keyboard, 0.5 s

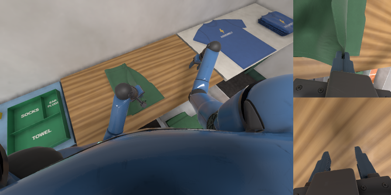R 382 647 581, -7 97 22, 99 10 -14, 55. L -39 594 302, 27 89 37, 78 -43 45, 5. Base. Camera 894, 0 90 43, 100 0 0

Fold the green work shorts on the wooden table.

L> d38 f22 w18 k2 q1 j7 x5
